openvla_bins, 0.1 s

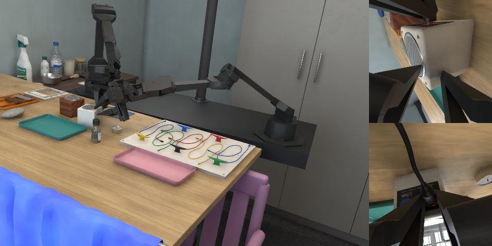R -334 -60 1405, -22 92 -34, 97 17 -18, 13. L -325 -47 1338, -91 36 21, 33 93 -16, 25. Camera 515, 11 -93 -34

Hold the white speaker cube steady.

128 128 128 129 128 128 10 128 128 128 128 128 128 86
